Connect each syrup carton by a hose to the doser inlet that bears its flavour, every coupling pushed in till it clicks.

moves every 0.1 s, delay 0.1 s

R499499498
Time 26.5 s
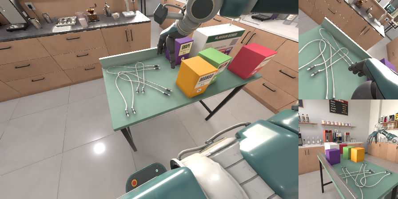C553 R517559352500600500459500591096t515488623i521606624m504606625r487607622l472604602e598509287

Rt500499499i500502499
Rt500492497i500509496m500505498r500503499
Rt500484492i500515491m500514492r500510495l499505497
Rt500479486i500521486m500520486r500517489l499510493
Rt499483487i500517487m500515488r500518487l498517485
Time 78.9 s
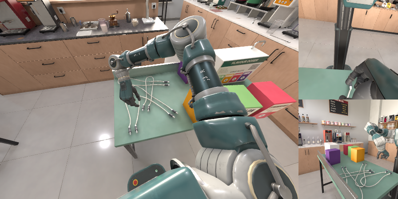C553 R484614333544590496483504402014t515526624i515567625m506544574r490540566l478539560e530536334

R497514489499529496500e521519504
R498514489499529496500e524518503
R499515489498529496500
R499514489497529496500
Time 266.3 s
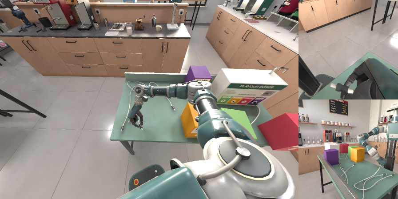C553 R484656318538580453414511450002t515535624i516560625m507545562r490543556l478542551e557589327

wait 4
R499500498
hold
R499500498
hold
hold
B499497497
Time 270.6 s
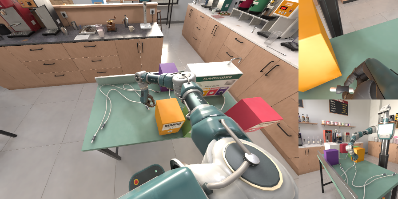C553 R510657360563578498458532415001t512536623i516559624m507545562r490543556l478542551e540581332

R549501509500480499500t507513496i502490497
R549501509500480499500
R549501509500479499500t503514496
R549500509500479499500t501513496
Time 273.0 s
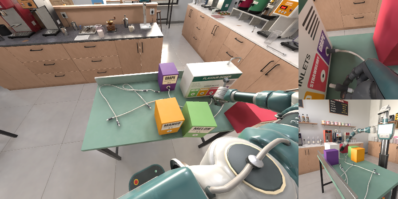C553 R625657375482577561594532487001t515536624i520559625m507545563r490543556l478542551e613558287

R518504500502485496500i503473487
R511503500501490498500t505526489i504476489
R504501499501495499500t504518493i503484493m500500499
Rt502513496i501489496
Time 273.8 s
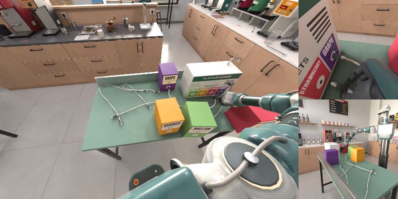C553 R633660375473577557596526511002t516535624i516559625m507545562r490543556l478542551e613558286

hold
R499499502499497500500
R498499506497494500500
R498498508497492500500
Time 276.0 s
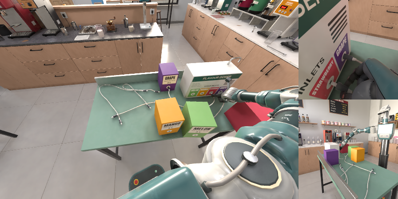C553 R632660382467580551594526520002t516535624i516560625m507545563r490543556l478542551e611560291

R498499501500500500500
hold
hold
hold
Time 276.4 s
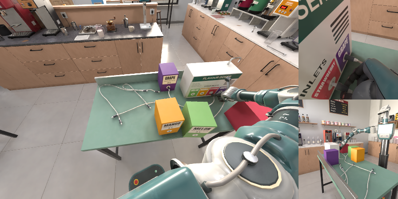C553 R632660383467580551594526520002t516535624i516560625m507545563r490543556l478542551e610561292

hold
R497498497500505500500
R497498498500510500500
R496498501500508500500
R496498504
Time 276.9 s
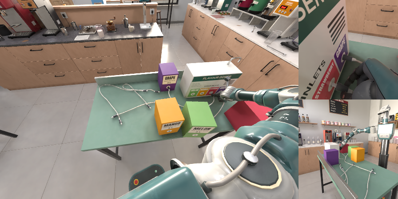C553 R632659383472580553596526512002t515535624i516560625m507545563r490543556l478542551e610560292

R497498505
R497499505t501515494i502486495
Rt502518493i503483494
Rt503520492i503480492
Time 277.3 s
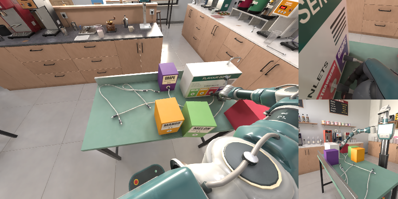C553 R631659385472580553596526511002t513536624i516560625m507545563r490543556l478542551e610561294

Rt504523490i504478490
Rt505526489i505475489
Rt505528487i506473487
Ri505473487
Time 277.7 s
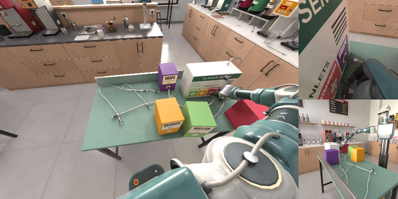C553 R631659385472580553596526511001t514536624i516559625m507545563r490543556l478542551e609561294

Rt503522491i504479491
R498499498t501507498i501493498
R498500495500500500500t500499500i499500500
R499500493498499500500t499498500i499501500
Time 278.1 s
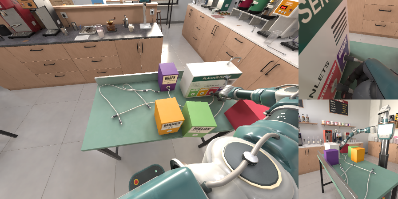C553 R631659384472580554596526511002t514536624i516560625m507545563r490543556l478542551e610561293

R500500492494498499500t499501500i500499500
R500499492492497499500t499500500i500499500
R500499493492497499500i500500499
Rt500500499i500500499
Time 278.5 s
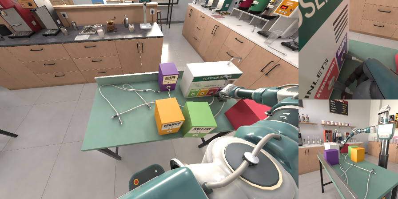C553 R631660382472584546596526511004t514534624i515562625m507545563r490543556l478542551e610561293

R498499497498500500500t500498500m500500502r500499502l500499501
R498499498t500498500
Rl500499502
R499499498500498500500t501498501i500500501m500501503r500500503l501498503
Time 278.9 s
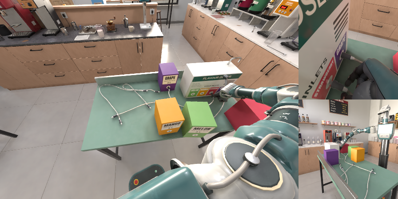C553 R632660381472586543596527511006t514533624i515562625m507545564r490542557l478541552e610561293

R499497498500492500500m500499506r500500504l501497503
R500496498499487500500m500499504r500499504l501498504
R500496498500490500500i500501500m499500503r500500503l500500505
Rm499500502
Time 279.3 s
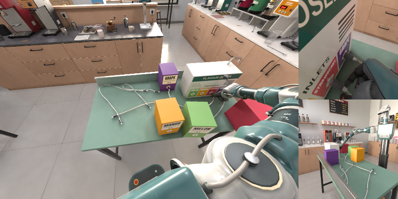C553 R632659381467586538594527522007t515531625i515562626m507544569r490542561l479539556e610560292

R498499498500499500500r500500502
Rt500504500i500497500m500499504r500498504l501500502
R498499498t500506500i500495500
Rt500506500i500495500
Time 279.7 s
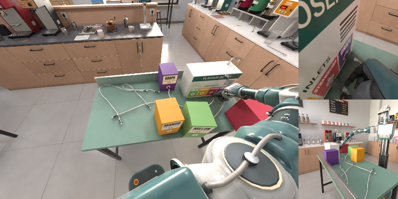C553 R632659381466586538593527524005t515533625i516562626m506544572r490541565l479539559e610560292

Rt500506500i500495500m500500501
Rt501501500i501495500
Rt501508498i501493498l500500499
Rt502521492i503480492m500500498r500500497l500500498
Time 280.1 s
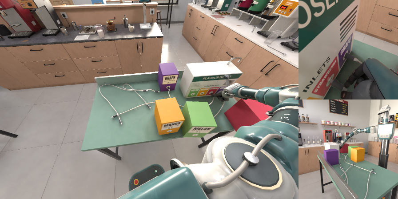C553 R632659381466586538593527524000t515536625i516558626m506543574r490540566l479539560e610560292

Rt504532486i506471486m500500497l500500497
Rm500500497r500500497
Rt502523491i504479491m500500497r500500497l501501497
Rt501519493i503482493m500500497r500500497
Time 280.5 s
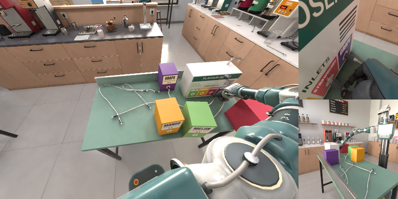C553 R632659381466586538593527523000t515539625i516556626m506544571r490540563l479539557e610560292

Rt501513496i502488496m500500497r500500497l501501498
Rt500509497i501492497m500500497r500501497l500500498
R497499499t501511497i502490497
R494499502t501512496i502489496
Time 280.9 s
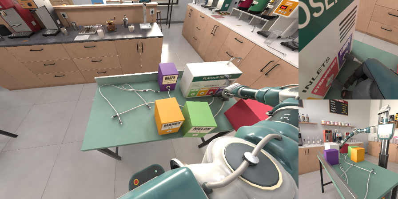C553 R632659381466586538593527523000t515538625i516557626m506544568r491541560l479540554e610560292

R492499504t501514496i502487496r499501500
R492499505t501515495i502486495
R493499504t502516494i503485494l500500501
Rt502517494i503483494m500500501r500500501
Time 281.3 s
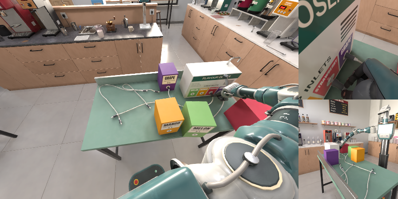C553 R631659382466586538594527523000t515539625i516557626m506544567r490541559l479540554e610561293

Rt502515495i503485495
Rt501510497i502490497m500500502r500500501
R494498504501499500500m500500502r500500502l501500501
R494497505m500500502l501500502
hold
R494498505
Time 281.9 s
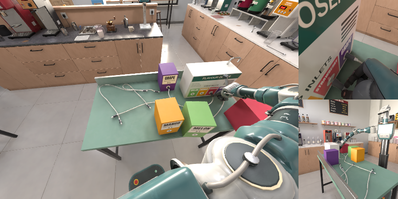C553 R631659382467586538594526523000t514539625i516558626m506544569r490541561l479540556e610560293

hold
hold
R493498507
R492498508
hold
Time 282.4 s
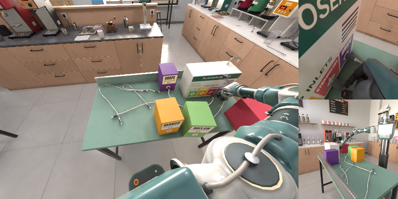C553 R631659382467587537594526523000t514539625i516558626m506544570r490541562l479540557e610560293

hold
R492498509
R491497510e496500508
Re496500509
hold
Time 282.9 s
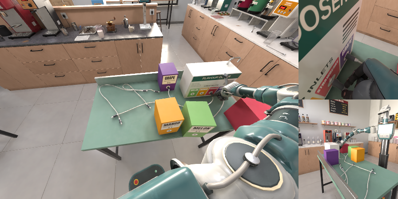C553 R631659383467587537594526523000t514539625i516558626m506544570r490541562l479540557e609561294

hold
hold
R490498510
R489497512
hold
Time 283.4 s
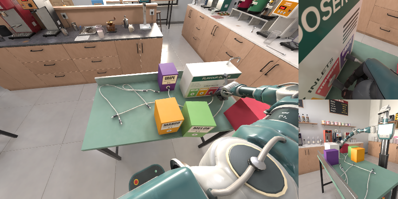C553 R631659383467587537594526522000t514540625i516558626m506544570r490541562l479540557e609560295

hold
hold
R491498511
R492499511
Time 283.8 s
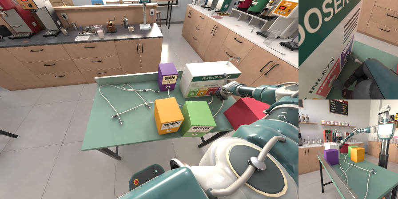C553 R630658384467587537594526522000t514540625i516558627m506544570r490541562l479540557e609560295

hold
hold
hold
hold
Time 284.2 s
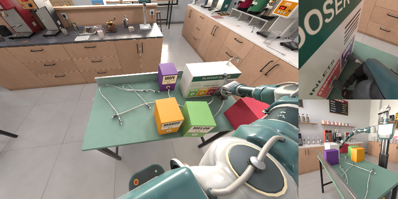C553 R631659384467587537594526522000t514540625i516558626m506544570r490541562l479540557e609561296

R490498510
R489497511
hold
hold
hold
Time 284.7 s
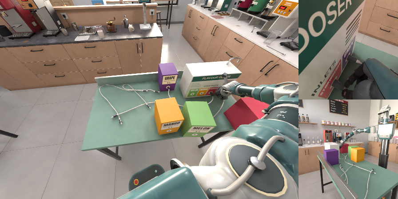C553 R631658385467587537594526522000t514541625i516559627m506544570r490541562l479540557e608561296

R495499502
R499499495
R499499494
hold
hold
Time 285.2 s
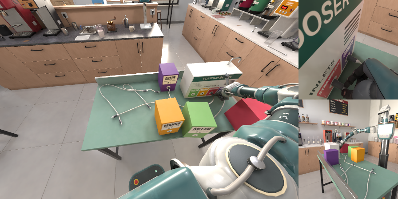C553 R632658382466586538594526523000t515541625i516559627m506544570r490541562l479540557e610560293

R497499497t500507497m500500501r500499501
R497499496t500502498i501493497m500500502l500499501
Rt500493500i500502499m500500503r500500502l500500502
Rt499486500i499508499m500500503r500500502l500499502
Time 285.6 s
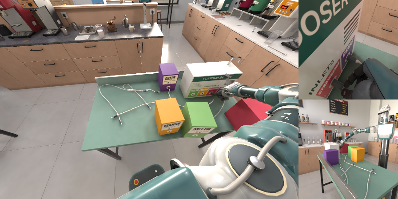C553 R632658382466586538594526524000t516541624i516559627m506544571r490540563l479540557e610560292

Rt499485500i499509499r500500502l500500502
R499499497500501500500t500490500r500500502
Rt500496500
Rr500500501
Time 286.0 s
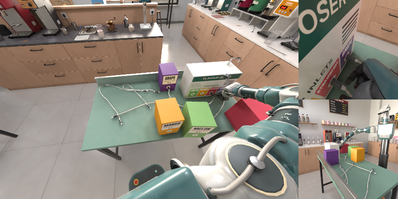C553 R632658382466586538594526523013t515527624i516567625m506544574r490540565l478539559e610560292

R498498497
R499495496
R500491494
R498486492500503500500
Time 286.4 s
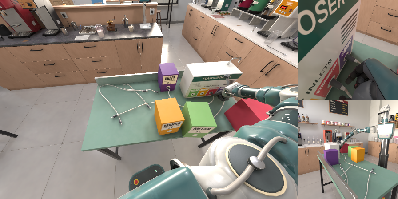C553 R632658382466586538594527523015t515526624i515568625m506544574r490540566l478539559e611560291

R494483490500507500500
R482482490500513499500
R470484490500520498500
R460486491500525498500
